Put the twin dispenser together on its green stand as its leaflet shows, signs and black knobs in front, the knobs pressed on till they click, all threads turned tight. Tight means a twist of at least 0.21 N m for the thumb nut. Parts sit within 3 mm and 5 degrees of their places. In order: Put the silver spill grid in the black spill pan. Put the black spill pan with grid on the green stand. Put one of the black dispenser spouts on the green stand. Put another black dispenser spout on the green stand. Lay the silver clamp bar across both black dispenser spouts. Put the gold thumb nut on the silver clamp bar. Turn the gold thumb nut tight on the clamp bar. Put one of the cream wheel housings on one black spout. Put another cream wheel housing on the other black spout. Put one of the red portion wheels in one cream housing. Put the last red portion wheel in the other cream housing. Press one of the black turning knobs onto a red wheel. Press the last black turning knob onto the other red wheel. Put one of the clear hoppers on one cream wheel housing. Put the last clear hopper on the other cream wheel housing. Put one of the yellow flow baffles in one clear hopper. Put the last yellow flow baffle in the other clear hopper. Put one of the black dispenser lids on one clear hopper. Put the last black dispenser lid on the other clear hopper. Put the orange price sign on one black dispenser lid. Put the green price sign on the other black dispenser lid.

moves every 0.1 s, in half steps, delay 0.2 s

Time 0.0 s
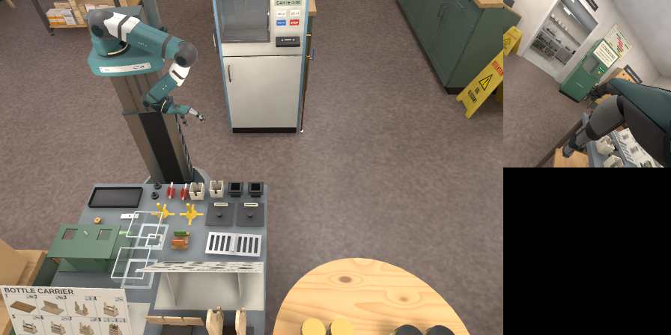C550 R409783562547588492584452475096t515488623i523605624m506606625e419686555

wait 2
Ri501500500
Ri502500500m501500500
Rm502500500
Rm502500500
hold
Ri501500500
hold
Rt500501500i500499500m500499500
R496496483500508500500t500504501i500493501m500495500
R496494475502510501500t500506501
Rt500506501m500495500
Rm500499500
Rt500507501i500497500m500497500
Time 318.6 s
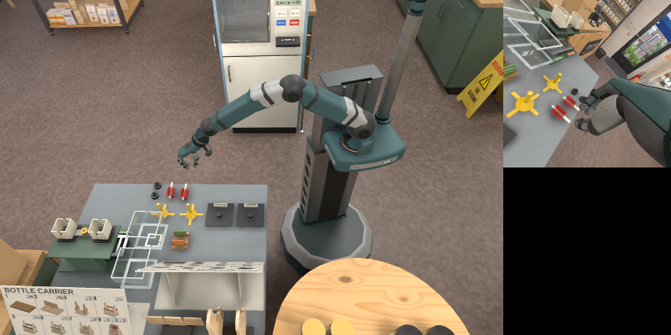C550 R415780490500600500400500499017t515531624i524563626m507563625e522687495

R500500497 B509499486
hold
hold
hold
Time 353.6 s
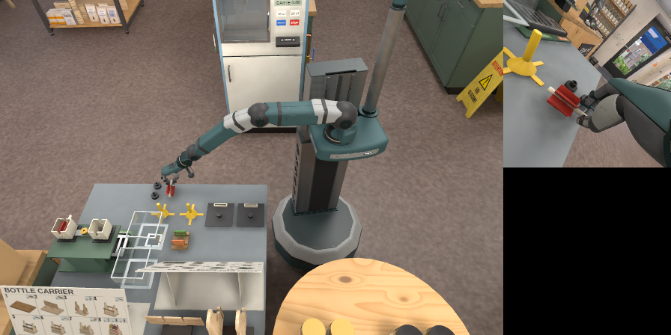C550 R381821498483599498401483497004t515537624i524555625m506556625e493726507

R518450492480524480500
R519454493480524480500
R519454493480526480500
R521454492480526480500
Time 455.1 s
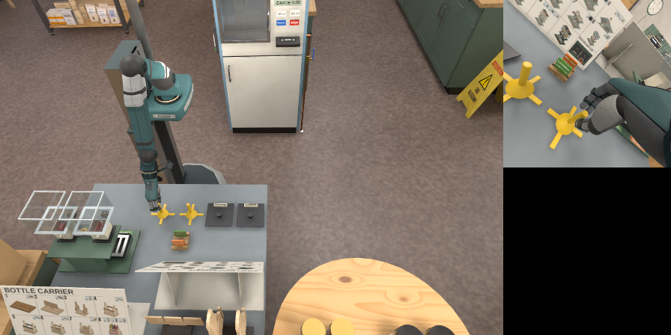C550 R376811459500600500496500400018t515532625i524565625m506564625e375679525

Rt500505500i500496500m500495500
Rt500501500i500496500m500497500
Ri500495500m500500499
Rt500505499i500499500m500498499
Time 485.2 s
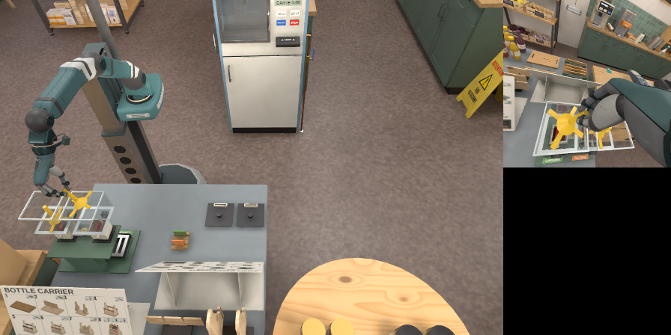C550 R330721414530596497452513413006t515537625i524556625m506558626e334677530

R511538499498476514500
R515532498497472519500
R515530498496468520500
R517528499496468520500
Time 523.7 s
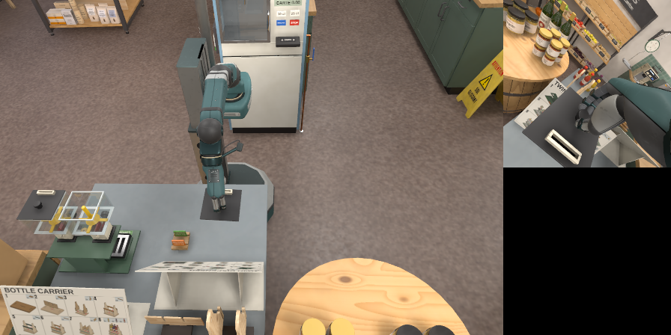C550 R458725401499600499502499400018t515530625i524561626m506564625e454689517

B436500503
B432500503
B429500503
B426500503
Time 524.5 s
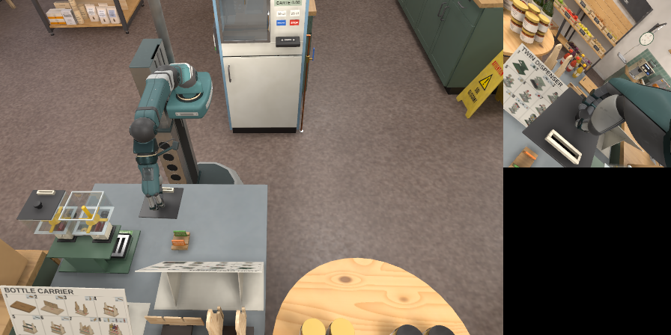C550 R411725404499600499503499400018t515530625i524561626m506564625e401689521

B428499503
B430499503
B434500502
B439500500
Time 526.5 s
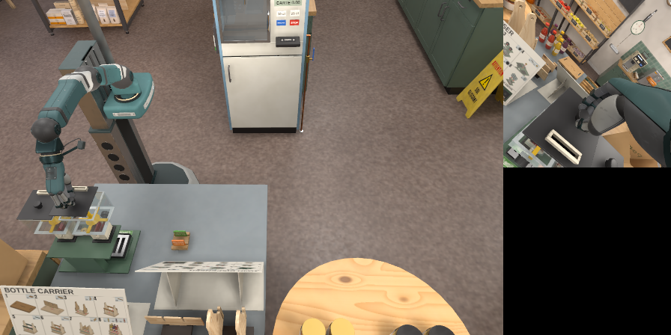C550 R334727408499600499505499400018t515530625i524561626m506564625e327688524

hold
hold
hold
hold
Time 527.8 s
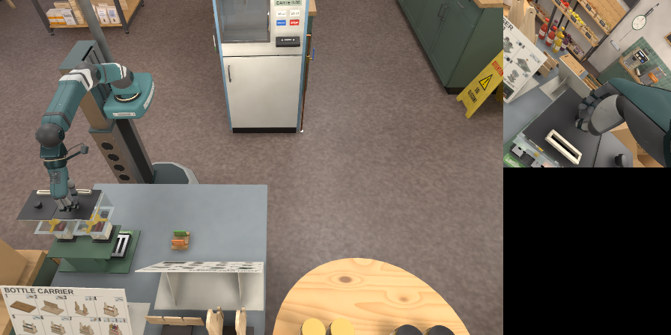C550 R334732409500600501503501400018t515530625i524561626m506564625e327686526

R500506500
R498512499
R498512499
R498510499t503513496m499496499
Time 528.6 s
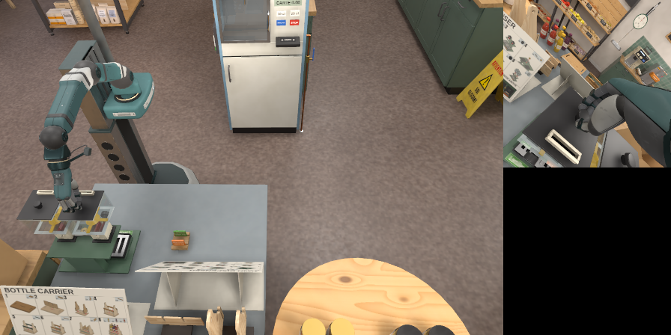C550 R335736410501600501503501400018t515530624i524561626m506564625e327685527

Rt501503499i500498499m500499499
Rt500499500i500501500m500501500
Rt500497500i500503500m500503500
Rt500495500i499505500m500505500
Rt500490500i500513499m500511500
Rt500493499i499510499m501506500
Rt500497500i500506500
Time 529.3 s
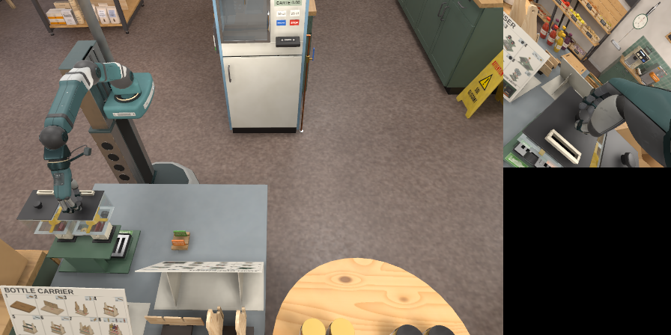C550 R335736410501600501503501400024t515527625i525565626m506567625e327685527

hold
Ri500499500
R502496501
R501470508
R499446523t501506500i500494500m500495500
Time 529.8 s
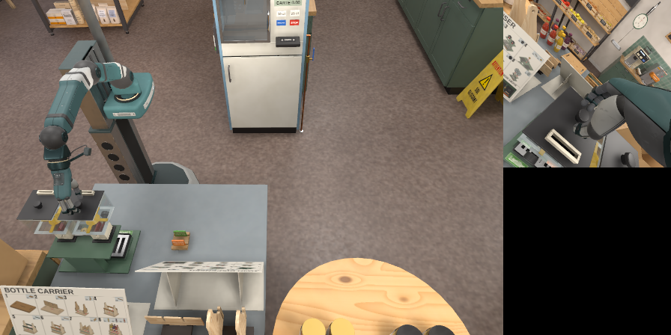C550 R335736410501600501503501400038t515520625i524574626m506573625e327685527

R496454555i500489500m500490500
R494482585t500505500i500495500m500494500
R491504598t500505500i500495500m500495500
R486518597500502500500t500505500m500497500
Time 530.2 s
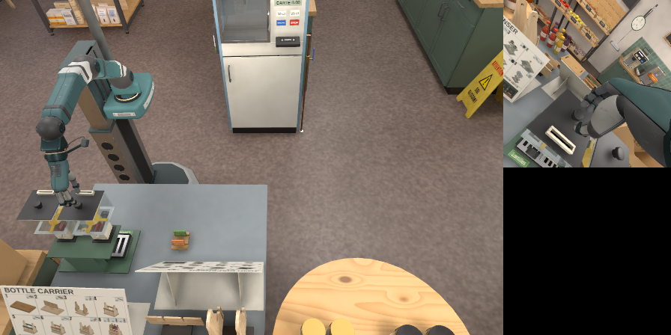C550 R335728415501600501503501400028t515525625i524568626m506568625e327678532

R479538588t500502500i500498500m500499500
R475554580502504501500t500506498i499496499m500497499
R476572564t500501500i500499500m500499500
R479584545502504501500
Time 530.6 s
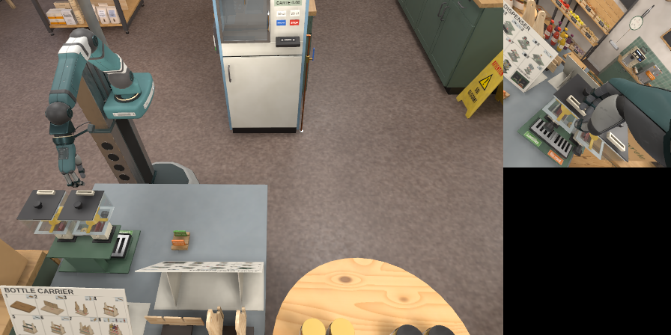C550 R332732435501600500502500400019t515530625i524563626m506563625e325663551

R485594526m500501501
R492598515
R498600506
R499596502
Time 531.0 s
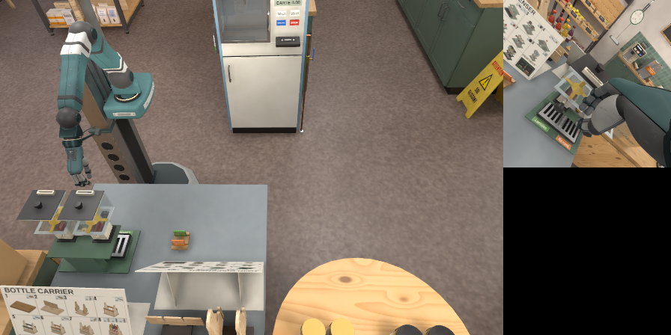C550 R328748445500600500500500400017t515531624i524562625m506562625e324661555

R500560500
R500522500
hold
hold
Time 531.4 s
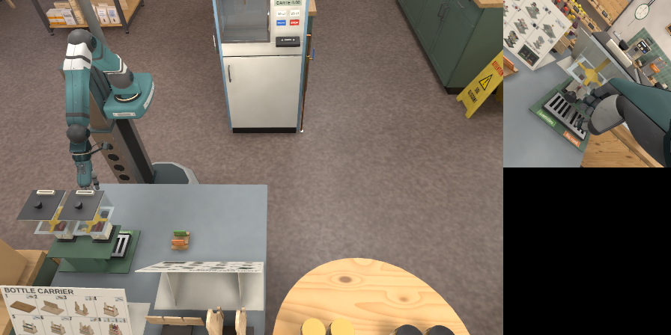C550 R328766446500600501500501400017t515530625i524562626m506563626e324665548

hold
B506500500
B516500500
B529500499
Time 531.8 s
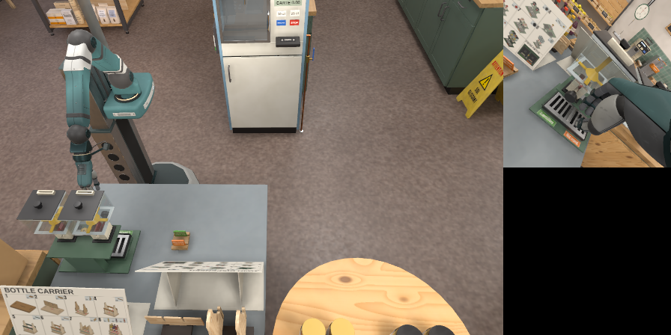C550 R328766446500600500500500400017t515530625i524562626m506563626e324665548

B540500498
B550500498
B559500498
B564500497
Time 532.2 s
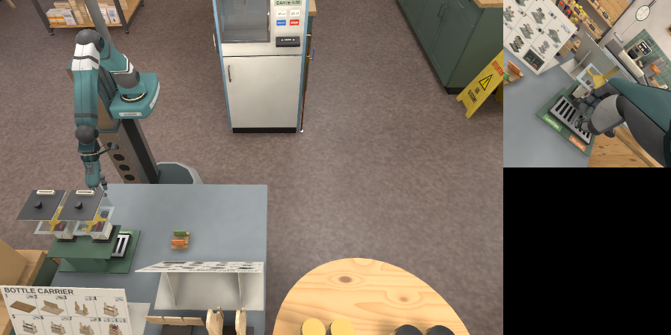C550 R338766445500600500499500400017t515530625i524562626m506563626e334665548

B568500497
B569500497
B569500497
B565500497
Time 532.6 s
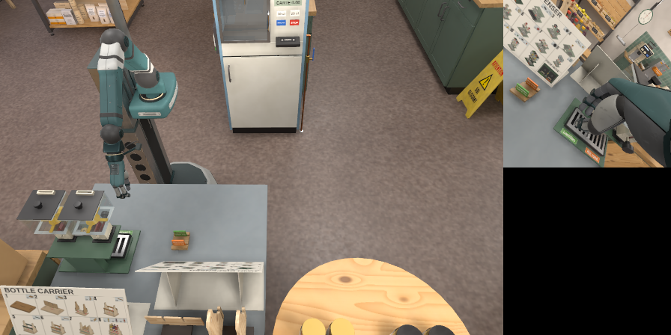C550 R362766444500600500499500400017t515530625i524562626m506563626e360665547

B559500498
B551500498
B542500498
B531500499
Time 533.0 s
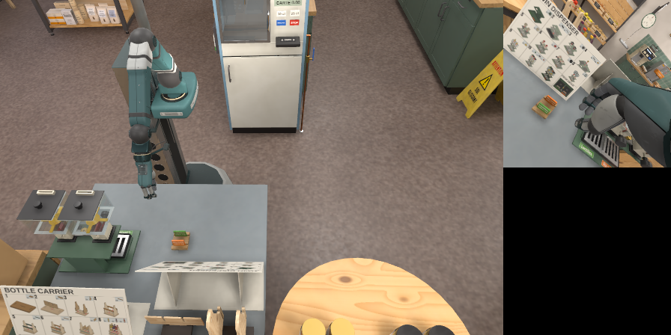C550 R389766443500600500498500400017t515530625i524562626m506563626e386665545

B519500500
hold
R497500500
hold
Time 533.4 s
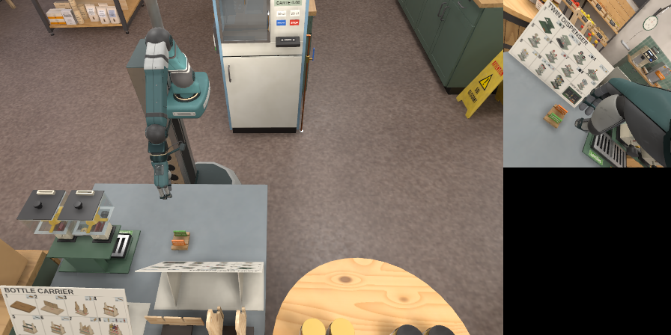C550 R402766442500600500498500400017t515530625i524562626m506563626e400665545

hold
R503534481
R499570462
R501590450
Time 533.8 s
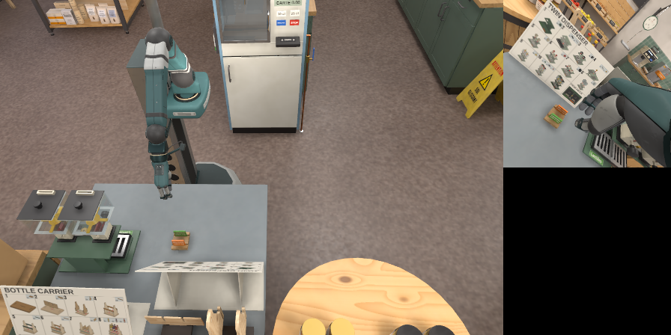C550 R402766442500600500498500400017t515530625i524562626m506563626e400665545

R501588450
R503586454
R501586453
R500588452
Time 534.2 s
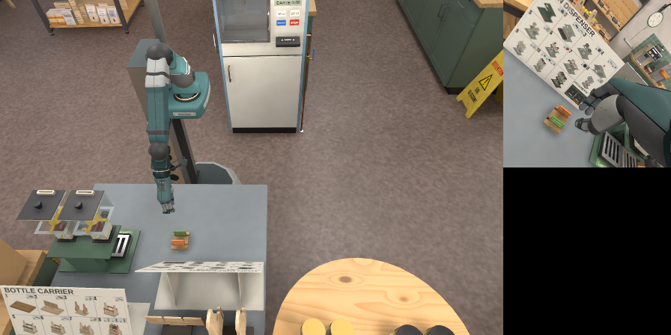C550 R402780435500600501498501400017t515530625i524562626m506563626e400675532

R500588452
R500586452497498500500
R500580455
R501552472
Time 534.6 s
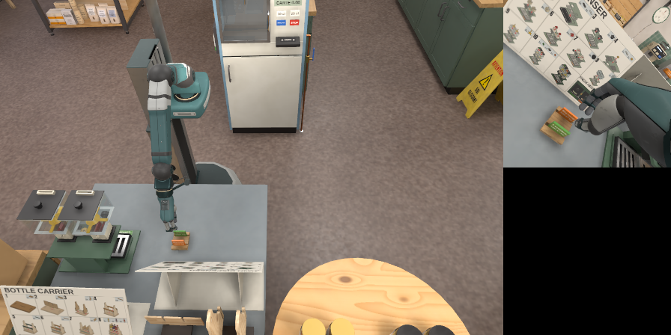C550 R402800424500600501498501400017t515530625i524562626m506563626e400690520

R501520490
hold
hold
R498500499500500500500
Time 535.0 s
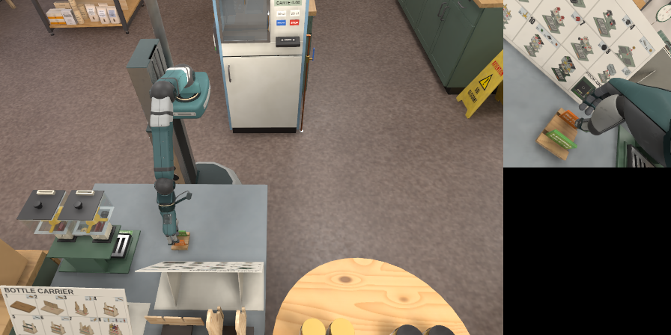C550 R402811418500600500499500400017t515530625i524562626m506563626e400702514

hold
hold
hold
R501522498
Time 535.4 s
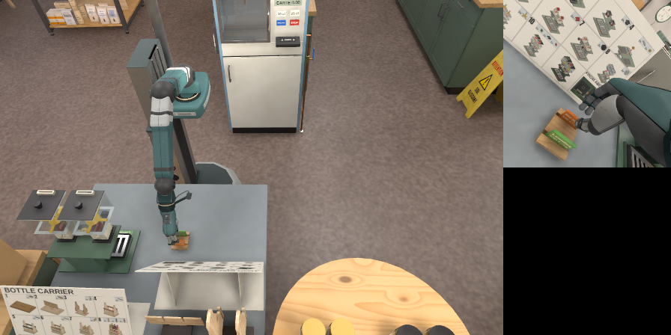C550 R402811418500600500499500400017t515530625i524562626m506563626e400702514

R503544497
R501546498
R501530498
R499514502
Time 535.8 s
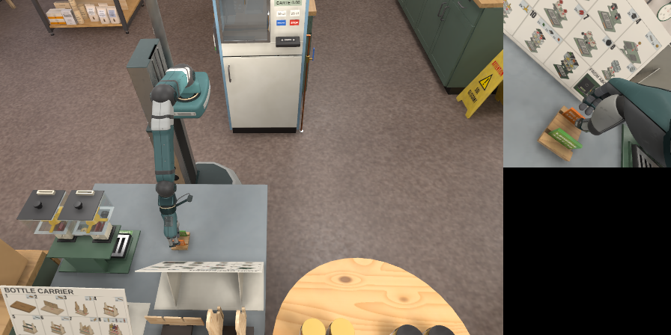C550 R402817417500600500499500400017t515530625i524562626m506563626e400705512

hold
hold
R500500500t500506500i500494500m500494500
hold
Rt500506500i500494500m500494500
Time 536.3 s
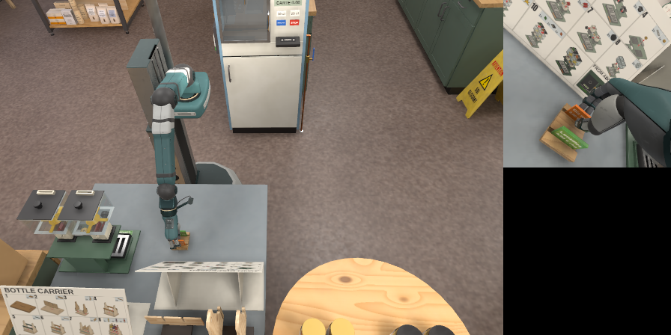C550 R402820417500600500499500400017t515530625i524562626m506563626e400708511

Rt500505500i500494500m500494500
Rt500505500i500494500m500494500
Rt500501499i499497499m500499499
Rt500506497i499498498m500498498
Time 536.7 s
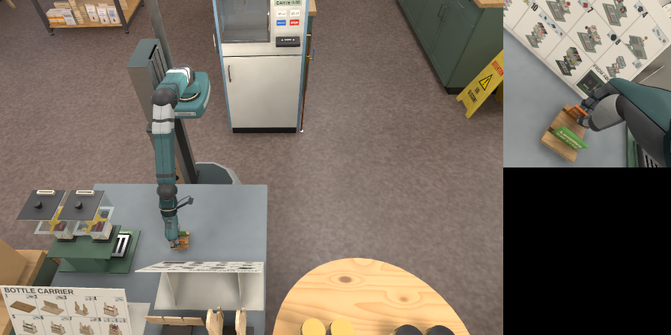C550 R402820417500600500499500400004t515537625i524555626m507556626e400708511

Rt501511496i498497498m499497497
Rt501512496i499496498m499496498
Ri499495498
Rt501510497m500495498
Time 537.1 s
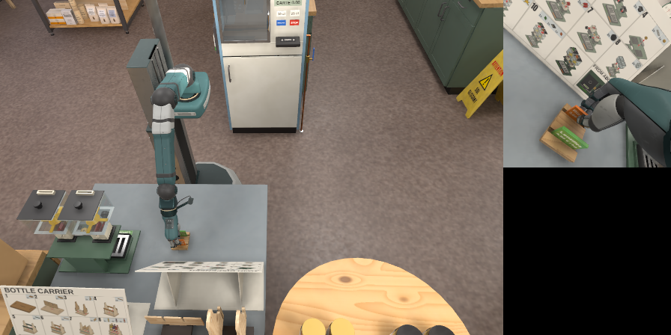C550 R402820417500600500499500400001t515538624i524554625m507554625e400708511

hold
hold
R500484500
R501470498498502499500
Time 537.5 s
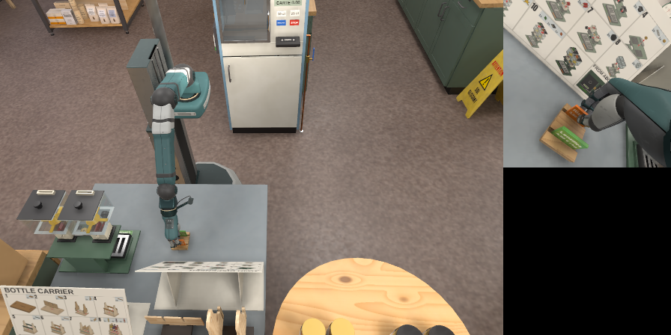C550 R402820417500600500499500400001t515539624i524554625m506554625e400708511

R501462498
R500466500
R500478500
hold
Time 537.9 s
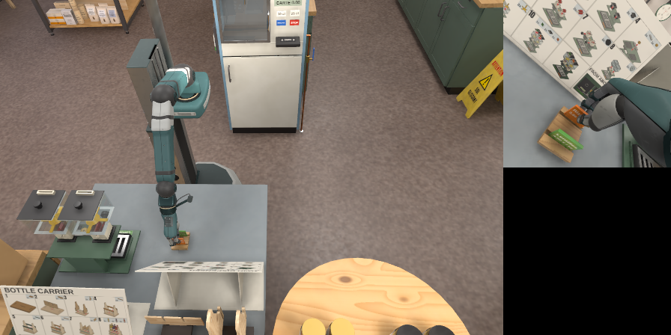C550 R402816417501600499498500400001t515539624i524554625m507554625e400705513

hold
hold
hold
R495454506493498502500
R491410511486498504500
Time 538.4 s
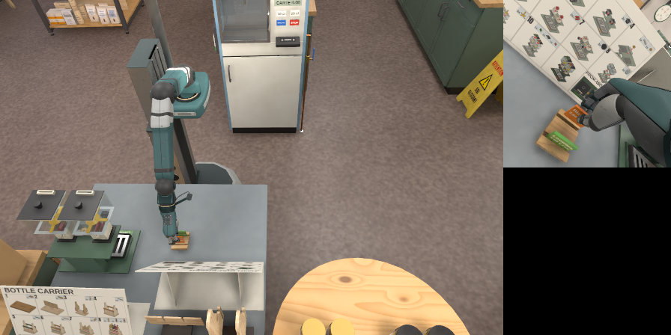C550 R402812417501600500498500400001t515539624i524554625m507554625e400703513

R490384515480498504500
R490388515482498503500
R489390512483498504500
R489390512483498504500
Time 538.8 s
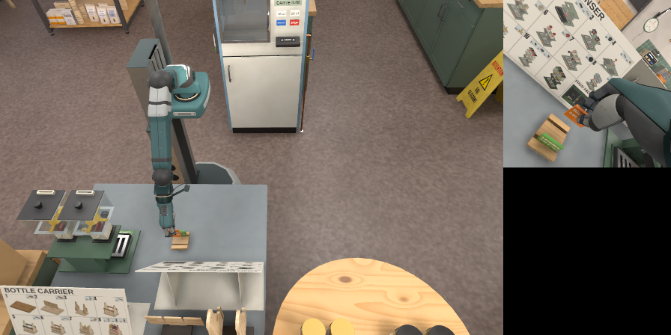C550 R401798419499600491499491400001t515539624i524554625m507554625e399691519

R490388515482498505500
R490390515482498505500
R488390514482498505500
R489390512482498505500
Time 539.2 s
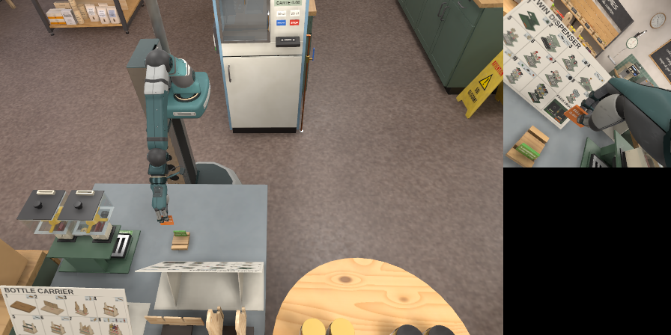C550 R399775421496597478501478403001t515539624i524554625m507554625e399676531

R489390512482500505500
R489390512482500505500
R488392514482500505500
R489390512482500505500
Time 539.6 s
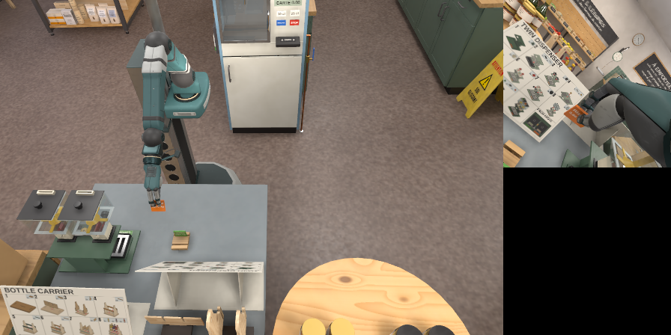C550 R396752423493593465503465406001t515539624i524554625m507554625e399666543

R489390512482500505500
R489398512483500507500
R493434508489500504500
R497474503
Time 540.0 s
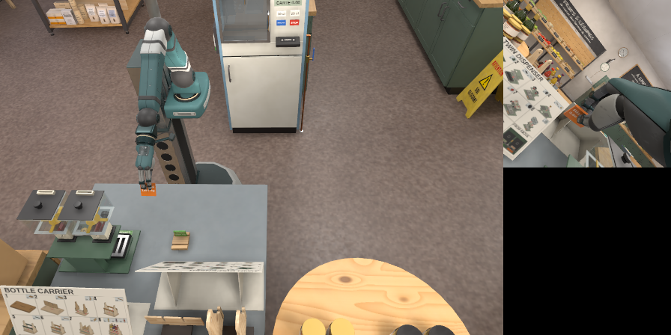C550 R394729425490587453505453412001t515539624i524554625m507554625e399659555

hold
hold
R502500501
B495500499
